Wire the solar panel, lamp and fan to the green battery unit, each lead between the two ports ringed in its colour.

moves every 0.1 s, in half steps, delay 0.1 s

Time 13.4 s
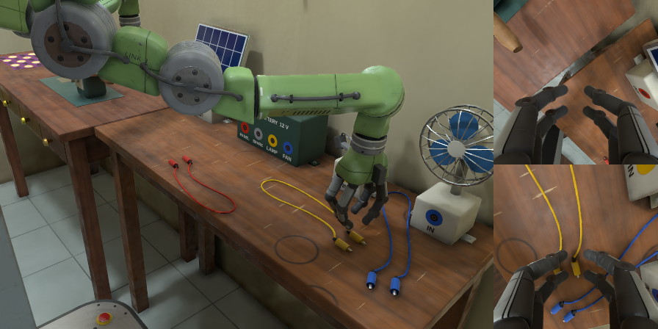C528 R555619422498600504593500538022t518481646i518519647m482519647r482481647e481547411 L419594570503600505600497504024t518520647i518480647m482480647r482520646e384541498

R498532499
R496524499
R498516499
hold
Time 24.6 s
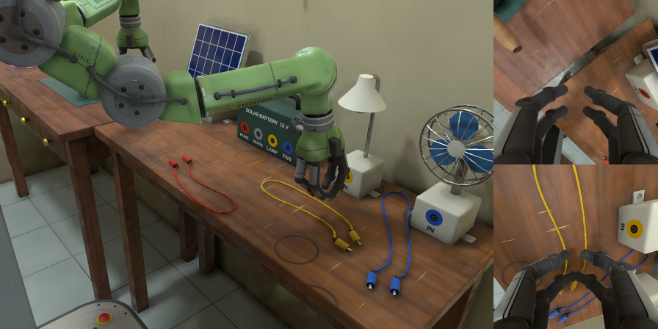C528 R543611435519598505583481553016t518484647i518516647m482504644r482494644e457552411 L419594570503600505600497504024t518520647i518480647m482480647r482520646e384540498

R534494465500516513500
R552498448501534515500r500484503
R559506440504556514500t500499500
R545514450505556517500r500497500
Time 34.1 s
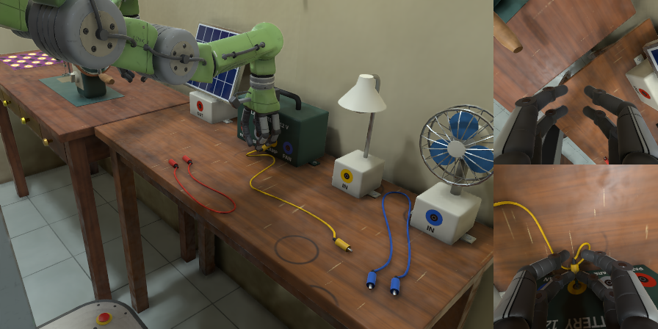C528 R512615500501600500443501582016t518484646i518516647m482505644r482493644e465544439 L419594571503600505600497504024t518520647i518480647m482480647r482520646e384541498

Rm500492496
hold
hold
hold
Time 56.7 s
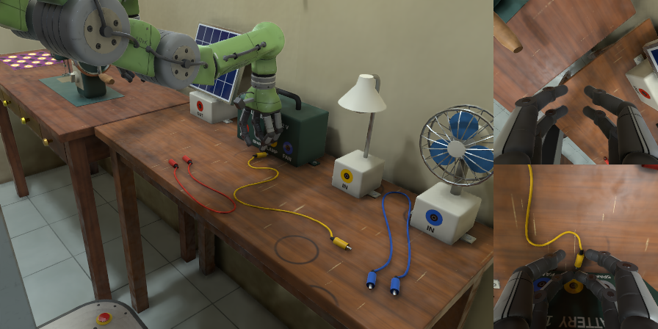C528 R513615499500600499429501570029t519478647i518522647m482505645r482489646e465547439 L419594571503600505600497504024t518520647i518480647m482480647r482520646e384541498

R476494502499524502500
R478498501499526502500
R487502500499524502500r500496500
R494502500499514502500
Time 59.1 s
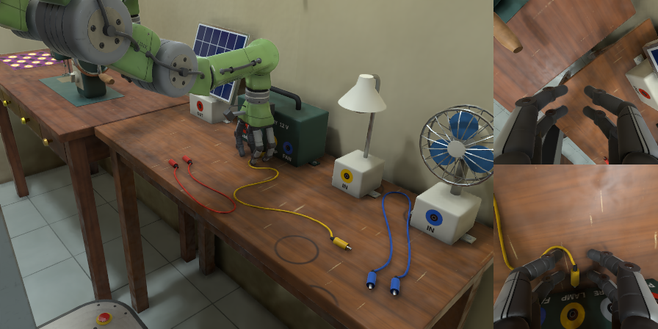C528 R508624500498600499446499584036t519474647i518525647m482523648r482477647e464550438 L419594571503600505600497504024t518520647i518480647m482480647r482520646e384541498

Rm500490499r500509500
Rm500489498r500509499
Rm500489498r500510499
Rm500491498r500511497
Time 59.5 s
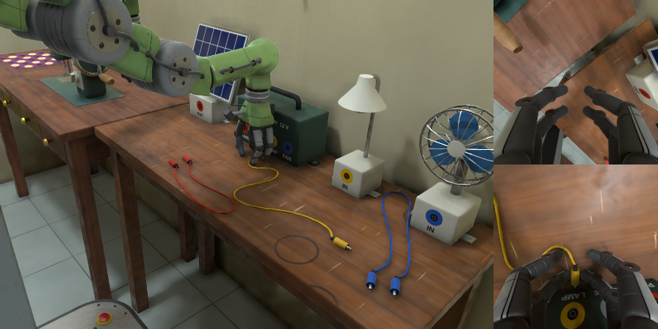C528 R508624500498600499446499584036t519474647i518525647m482513647r482486648e464550438 L419594570503600505600497504024t518520647i518480647m482480647r482520646e384541498

Rm500488496r500513496
Rm500486494
hold
Rm500486494
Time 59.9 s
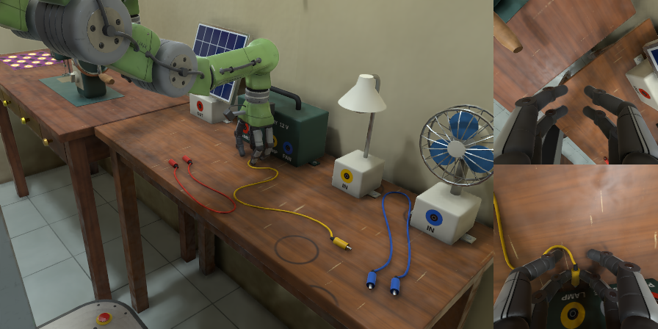C528 R508624500498600499446499584036t519474647i518525647m482511648r482486648e464550438 L419594570503600505600497504024t518520647i518480647m482480647r482520646e384541498

Rm500486494
hold
R501496498
R501490498
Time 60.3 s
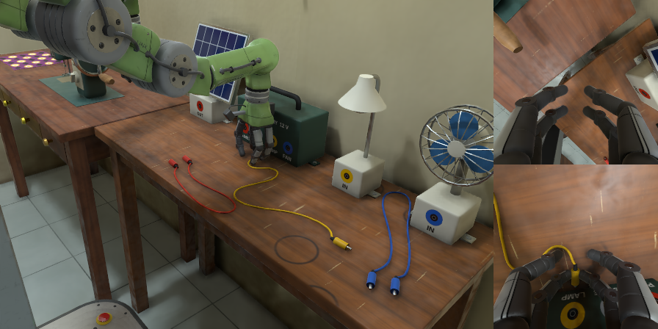C528 R508624500498600499446499584036t519474647i518525647m482511647r482486648e464550438 L419594571503600505600497504024t518520647i518480647m482480647r482520646e384541498

R501482498
R499476497
R499468496500498500500
R496462492500494500500
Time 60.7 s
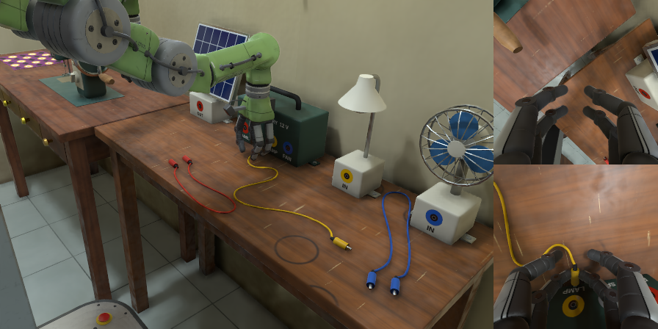C528 R508619499498600499446499584036t519474647i518525647m482511647r482486649e464549438 L419594571503600505600497504024t518520647i518480647m482480647r482520646e384541498

R491460478501486498500
R486468467501478498500
R497490478500478500500
R510510495500484500500
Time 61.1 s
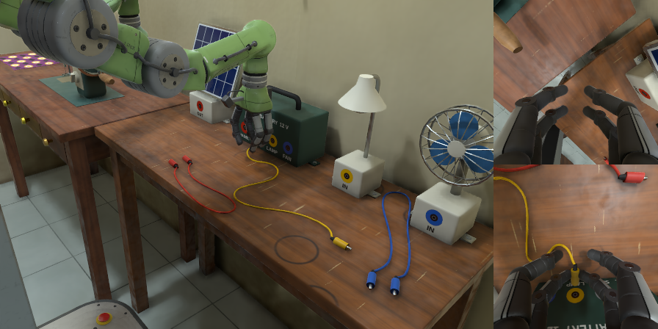C528 R506613495499600500436499577036t519474647i518526647m482511647r482486649e461549434 L419594570503600505600497504024t518520647i518480647m482480647r482520646e384541498

R509512503
R504506501
hold
hold
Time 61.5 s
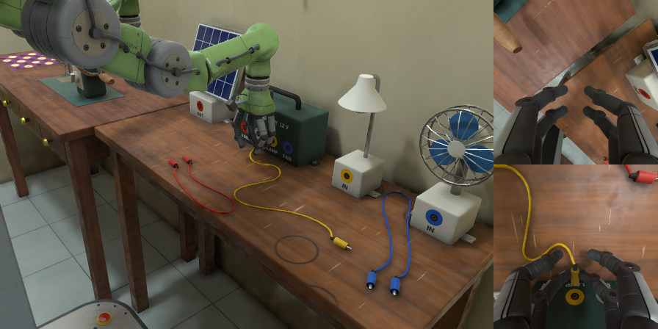C528 R508615495499600499432499574036t519474647i518526647m482511647r482486649e462549434 L419594571503600505600497504024t518520647i518480647m482480647r482520646e384541498

hold
hold
R504496501
R510496508498500499500
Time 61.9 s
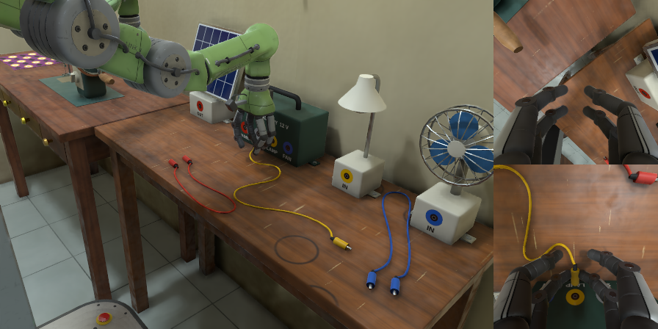C528 R508614495499600500432499574036t519474647i518526647m482511647r482486649e462549435 L419594570503600505600497504024t518520647i518480647m482480647r482520646e384541498

R511496510
R511498510
R510498508
R507498505
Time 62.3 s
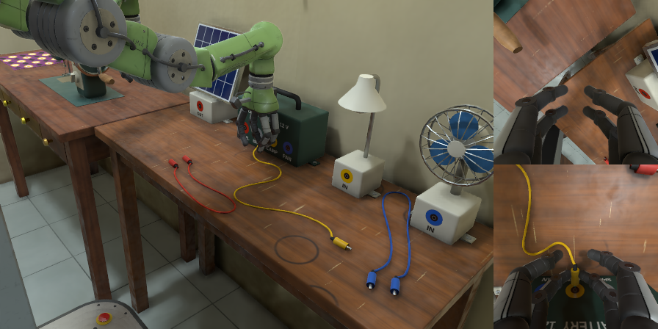C528 R511614498499600499432500574036t519474647i518526647m482511647r482486649e465547438 L419594571503600505600497504024t518520647i518480647m482480647r482520646e384541498

hold
R501498498
R501498498
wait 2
R500500500
R502498501
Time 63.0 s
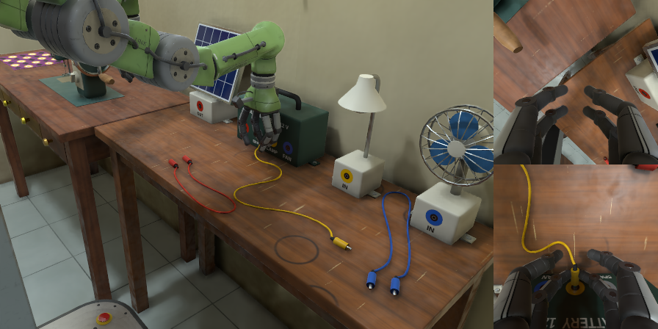C528 R512614498499600499432500574036t519474647i518526647m482511647r482486649e465547438 L419594571503600505600497504024t518520647i518480647m482480647r482520646e384541498

hold
hold
hold
R500500500
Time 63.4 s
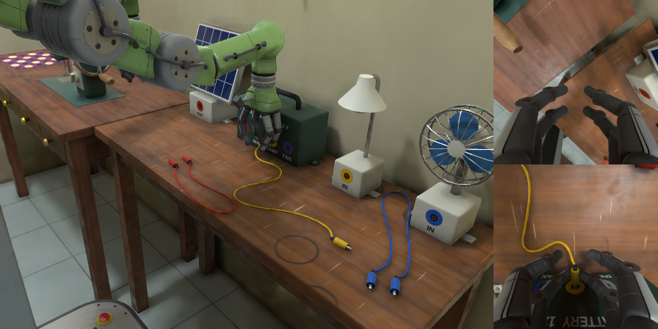C528 R512614499499600499432500574036t519474647i518526647m482511647r482486649e465547438 L419594571503600505600497504024t518520647i518480647m482480647r482520646e384541498

R502500501
hold
hold
hold
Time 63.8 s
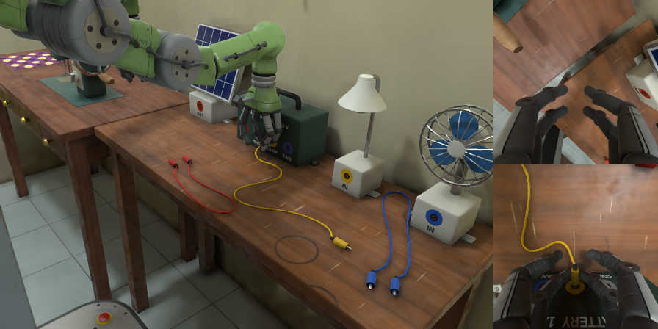C528 R512614499499600499432500574036t519474647i518526647m482511647r482486649e466547439 L419594570503600505600497504024t518520647i518480647m482480647r482520646e384541498

Rm500497499r500506498
Rm500499500r500501500
Rt500502500i500498500m500499500
Rt500503500i500497500r500501500
R494502494t500504500i500496500
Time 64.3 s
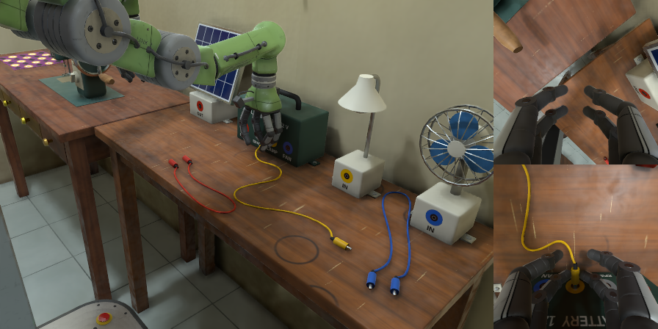C528 R512614499499600499432500574033t519475647i518524647m482512648r482485649e466547439 L419594571503600505600497504024t518520647i518480647m482480647r482520646e384541498

R483508483503504499500t500504500i500496500
R479508480t500503500
R488504487501502498500r500502499
Rm500497499
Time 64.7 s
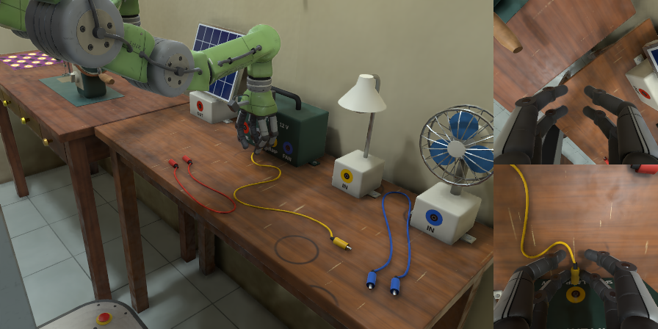C528 R510616496500600500434500575026t519479647i518521647m482512648r482485649e463549436 L419594570503600505600497504024t518520647i518480647m482480647r482520646e384541498

Rr500503499
hold
Rm500496499
hold
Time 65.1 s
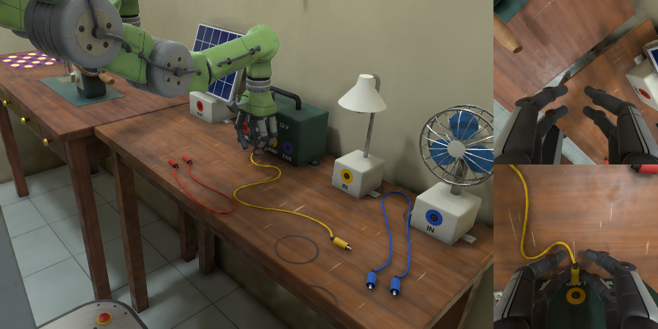C528 R509616496500600499434500575025t519479647i518520647m482512648r482485649e463549435 L419594571503600505600497504024t518520647i518480647m482480647r482520646e384541498

Rm500496498r500504499
Rm500496498
Rt500501500i500499500m500495498r500505498
hold
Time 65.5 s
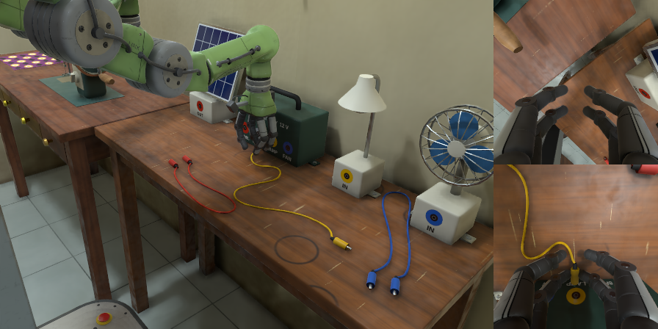C528 R509616496500600500434500575025t519479647i518520647m482511647r482485649e462549435 L419594570503600505600497504024t518520647i518480647m482480647r482520646e384541498

Rr500506498
hold
Rm500494498r500506498
Rr500507498
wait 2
Rr500507498
Rr500508498
Rm500493498
hold
Rr500508498
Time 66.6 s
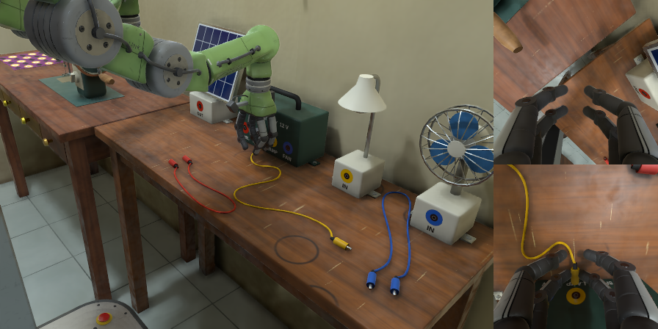C528 R509616496500600499434500575024t519480647i518520647m482511648r482486649e462549435 L419594571503600505600497504024t518520647i518480647m482480647r482520646e384541498

hold
Rm500492497
Rr500509497
hold
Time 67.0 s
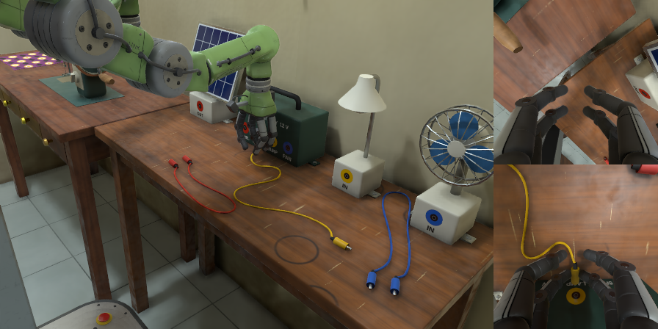C528 R509616496500600499434500575024t519480647i518520647m482511648r482486649e462549435 L419594571503600505600497504024t518520647i518480647m482480647r482520646e384541498

hold
Rm500491497r500509496
hold
Rr500509496
hold
Rm500490496
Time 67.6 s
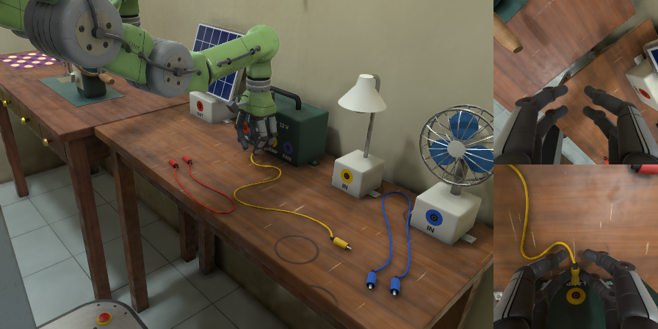C528 R509616496500600499434500575024t519480647i518520647m482511648r482486649e462549435 L419594571503600505600497504024t518520647i518480647m482480647r482520646e384541498

Rr500510496
hold
Rm500490496
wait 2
Rm500489495
Rr500511496
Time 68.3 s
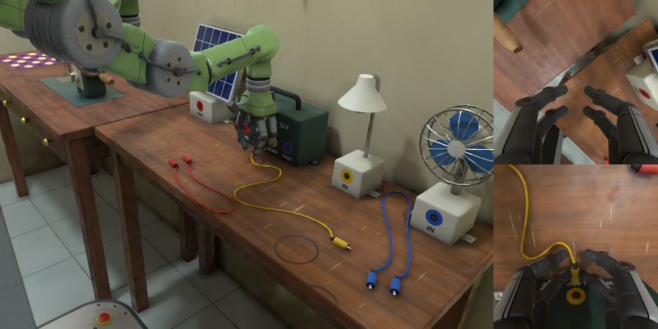C528 R509616496500600499434500575024t519480647i518520647m482511648r482486649e462549435 L419594571503600505600497504024t518520647i518480647m482480647r482520646e384541498

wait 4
Rr500512496
hold
hold
hold
Rm500489496r500513496
hold
hold
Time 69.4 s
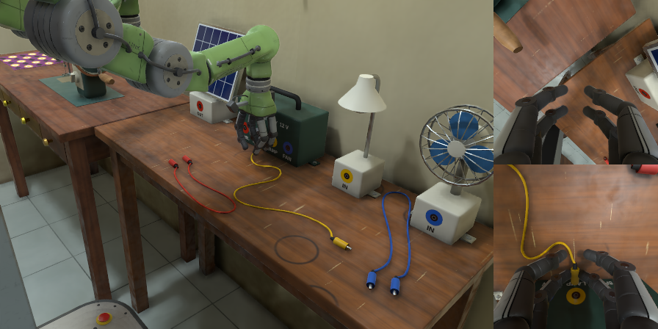C528 R509616496500600499434500575024t519480647i518520647m482511648r482486649e462549435 L419594571503600505600497504024t518520647i518480647m482480647r482520646e384541498

Rm500488495
hold
Rr500513495
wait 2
Rm500487495
hold
Rm500487494
hold
Rr500514494
hold
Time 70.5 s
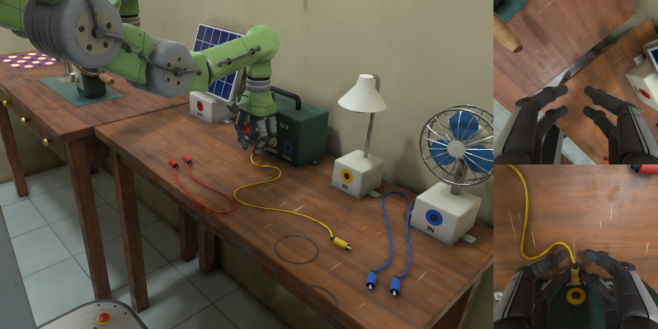C528 R509616496500600499434500575024t519480647i518520647m482511647r482486649e462549435 L419594571503600505600497504024t518520647i518480647m482480647r482520646e384541498

Rm500487494
hold
Rm500486494
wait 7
Rm500485494r500515494
hold
hold
hold
hold
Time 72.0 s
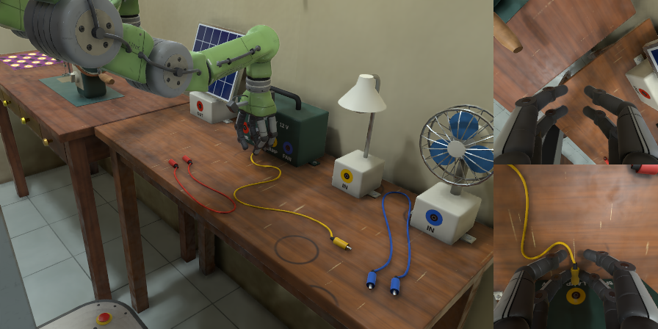C528 R509616496500600499434500575024t519480647i518520647m482511647r482486649e462549435 L419594571503600505600497504024t518520647i518480647m482480647r482520646e384541498

hold
hold
hold
hold
Rm500484494
hold
hold
Rm500484493
Rr500516493
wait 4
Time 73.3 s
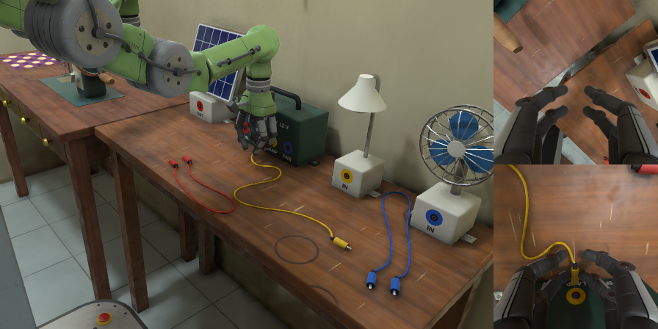C528 R509616496500600499434500575024t519480647i518520647m482510648r482486649e462549435 L419594571503600505600497504024t518520647i518480647m482480647r482520646e384541498

Rm500484492
hold
Rr500517493
hold
hold
hold
Rr500518493
hold
Rm500485493
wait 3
Rr500519493
hold
hold
Rr500519492
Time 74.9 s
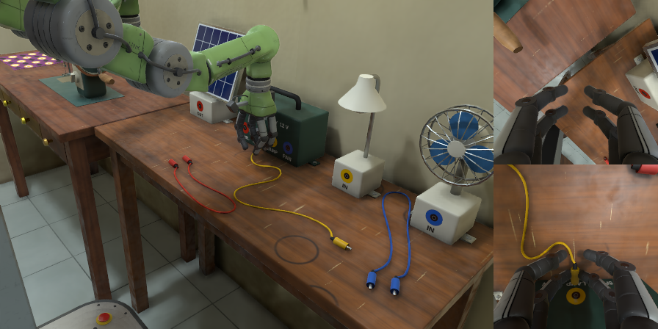C528 R509616496500600499434500575024t519480647i518520647m482510647r482486649e462549435 L419594571503600505600497504024t518520647i518480647m482480647r482520646e384541498

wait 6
Rm500484492
hold
hold
hold
R500494500m500483493
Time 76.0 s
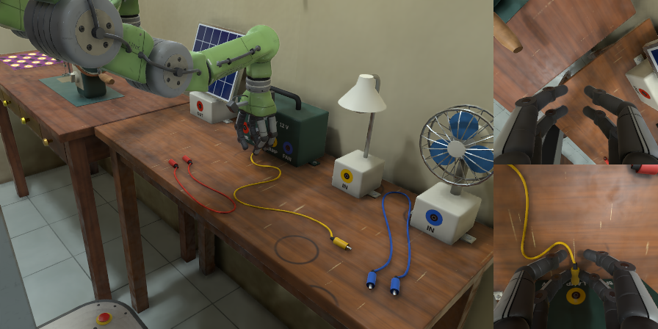C528 R509616496500600499434500575024t519480647i518520647m482511647r482487649e462549435 L419594571503600505600497504024t518520647i518480647m482480647r482520646e384541498

R502492501499498502500
R504492501
R504492501499498502500
R505494504
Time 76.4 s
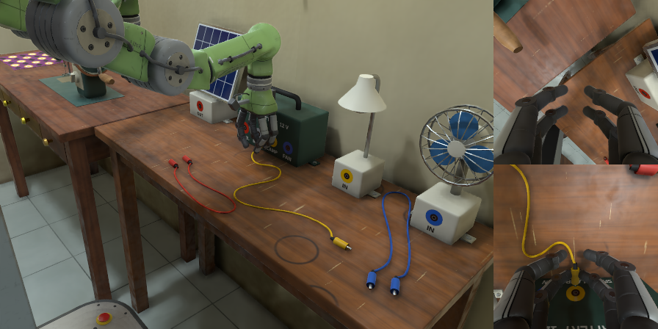C528 R510615497499600499433500575024t519480647i518520647m482511647r482487649e463548436 L419594571503600505600497504024t518520647i518480647m482480647r482520646e384541498

R508496507r500519491
R510498508
R508500507m500482492
R505498504
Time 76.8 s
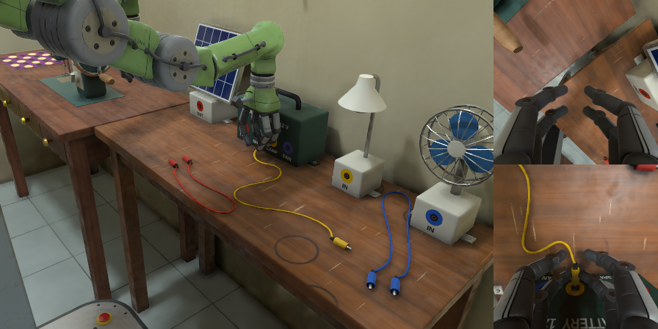C528 R512614499499600499433500574024t519480647i518520647m482511647r482487648e466547439 L419594571503600505600497504024t518520647i518480647m482480647r482520646e384541498

hold
hold
hold
Rr500518492
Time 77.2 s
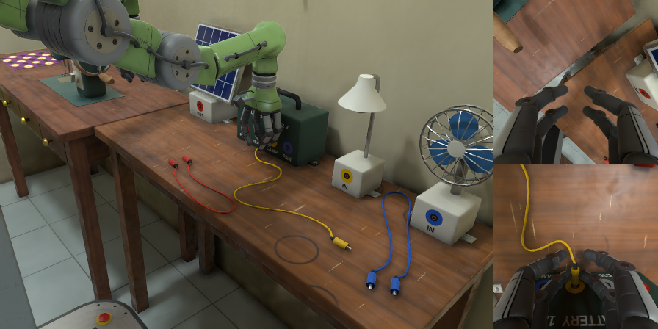C528 R512614499499600499433500574024t519480647i518520647m482511647r482487648e466547439 L419594570503600505600497504024t518520647i518480647m482480647r482520646e384541498

Rm500481492
hold
R502498501
hold
Rm500481491
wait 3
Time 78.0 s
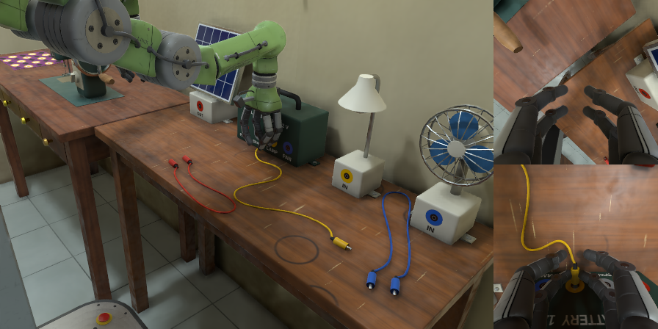C528 R512614499498600499433500574024t519480647i518520647m482510647r482487648e466547439 L419594570503600505600497504024t518520647i518480647m482480647r482520646e384541498

Rm500481491
hold
Rr500519492
hold
Rm500507499r500493500
Rr500492500
Rr500493499
R501500498m500509500r500494500
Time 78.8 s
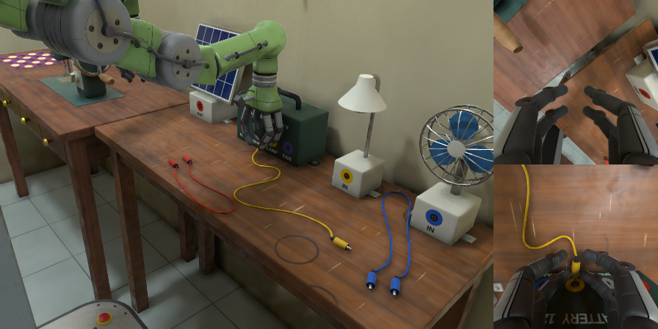C528 R513614499499600499433500574024t519480647i518520647m482515646r482482648e466547439 L419594571503600505600497504024t518520647i518480647m482480647r482520646e384541498

Rr500498499
Rm500504500
hold
Rr500500499
hold
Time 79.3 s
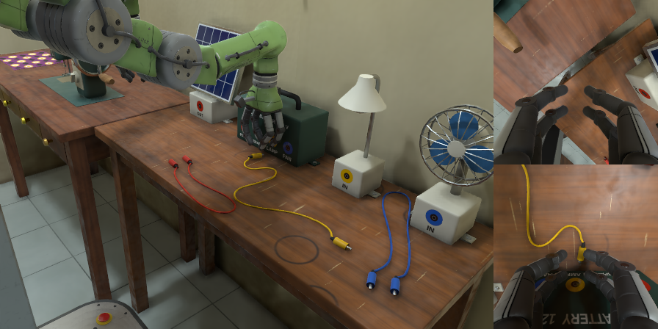C528 R513614499499600499433500574024t519480647i518520647m482521646r482479647e466547439 L419594571503600505600497504024t518520647i518480647m482480647r482520646e384541498

hold
R486506486501502498500
R473512474503504497500
R479508480
R493502491
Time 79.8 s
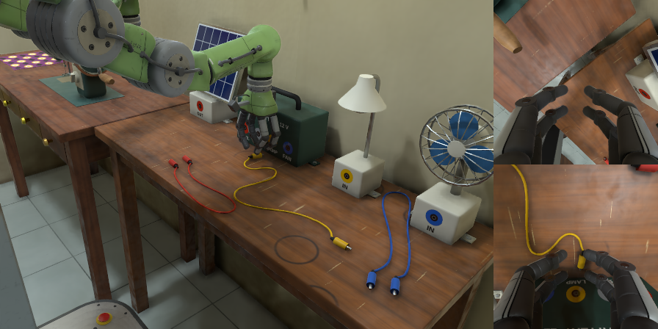C528 R510616496500600500434500575024t519480647i518520647m482521646r482479647e463549436 L419594571503600505600497504024t518520647i518480647m482480647r482520646e384541498

hold
hold
R500498500
hold
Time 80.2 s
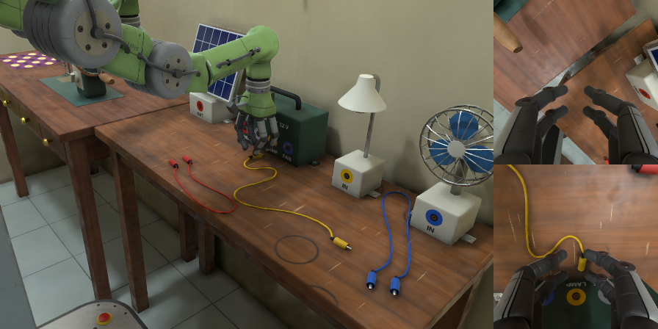C528 R509616496500600500434500575024t519480647i518520647m482521646r482479647e462550435 L419594571503600505600497504024t518520647i518480647m482480647r482520646e384541498

Rt500510500m500497500r500503500
hold
Rr500503500
hold
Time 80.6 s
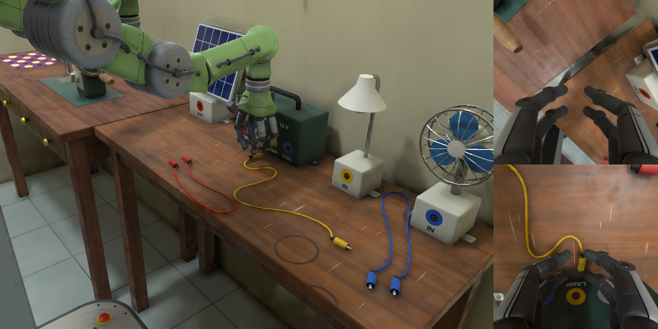C528 R509616496500600500434500575015t519489647i518520647m482519646r482481647e462550435 L419594570503600505600497504024t518520647i518480647m482480647r482520646e384541498

hold
hold
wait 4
R492504499500506500500
R481508500497514501500
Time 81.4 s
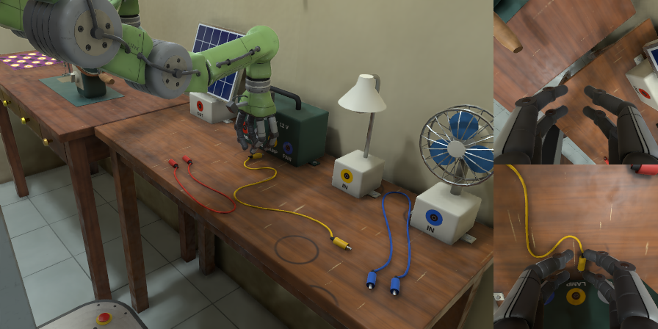C528 R509616496500600500435500576014t519490647i518520647m482518646r482482646e462550435 L419594570503600505600497504024t518520647i518480647m482480647r482520646e384541498

R477508498497516501500
R478508501499516502500
R478508501499516502500
R479510499499514502500
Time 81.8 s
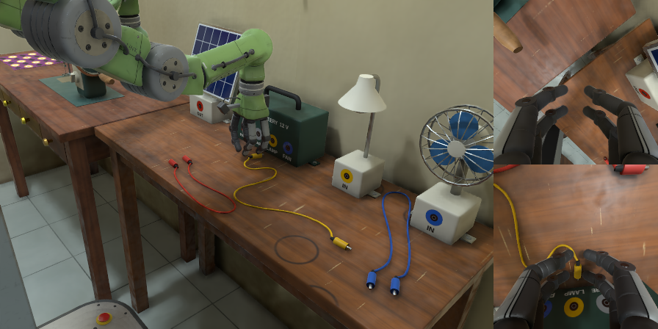C528 R504618497499600499444500583014t519490647i518520647m482518646r482482646e461551434 L419594571503600505600497504024t518520647i518480647m482480647r482520646e384541498

R486518497499508502500
R496524499
R500520500
R501514498
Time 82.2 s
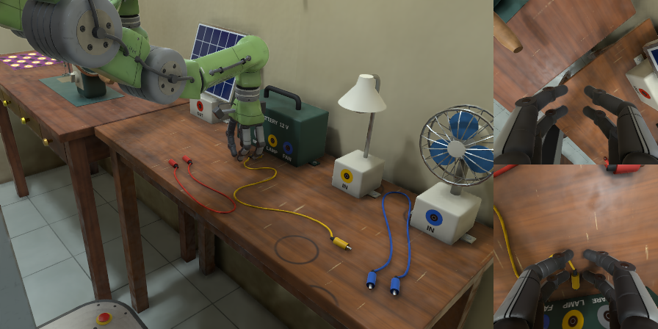C528 R502623497498600498449500586014t519490647i518520647m482518646r482482646e460552434 L419594570503600505600497504024t518520647i518480647m482480647r482520646e384541498

R499506497
hold
hold
hold
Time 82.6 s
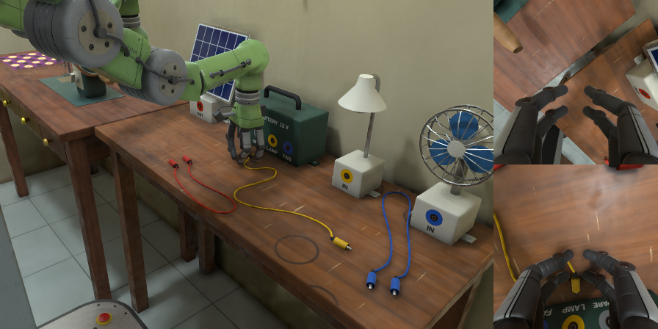C528 R502624497498600498449500586014t519490647i518520647m482518646r482482646e460553434 L419594570503600505600497504024t518520647i518480647m482480647r482520646e384541498

Rm500493500r500508499
hold
Rm500492499r500508499
Rm500491499r500508499
Rm500492498r500507499
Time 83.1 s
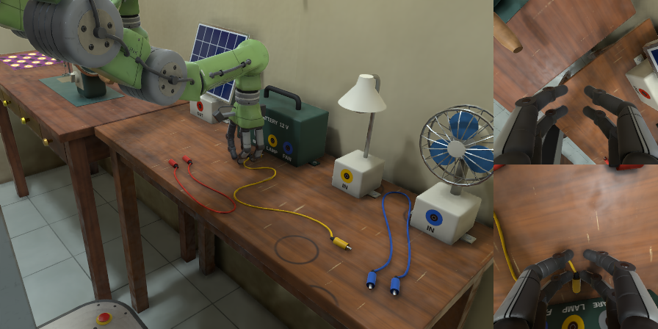C528 R502624497498600498449500586014t519490647i518520647m482512646r482490646e460553434 L419594571503600505600497504024t518520647i518480647m482480647r482520646e384541498

Rm500491498r500508498
Rm500489496r500510496
Rm500488495r500512495
hold
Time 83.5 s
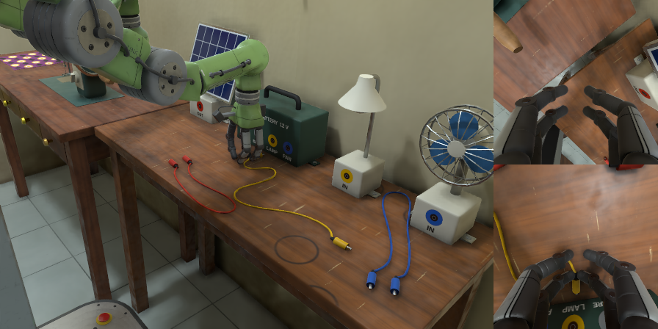C528 R502624497498600498449500586014t519490647i518520647m482509646r482491646e460553434 L419594571503600505600497504024t518520647i518480647m482480647r482520646e384541498

hold
R501502498
R501504498
hold
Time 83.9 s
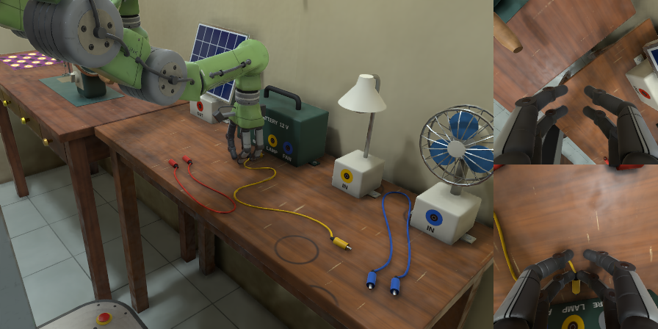C528 R502624497498600498449500586014t519490647i518520647m482509646r482491646e460553435 L419594571503600505600497504024t518520647i518480647m482480647r482520646e384541498

R499502497
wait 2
R499498497
R499492497
R498482499
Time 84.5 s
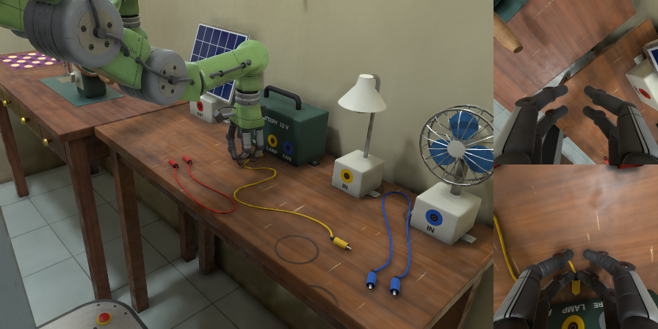C528 R502624497498600498449500586014t519490647i518520647m482509646r482491646e460553434 L419594571503600505600497504024t518520647i518480647m482480647r482520646e384541498

R499476497
R499468496
R497462490500494500500e496484492 Le501502503
R496460475501482498500
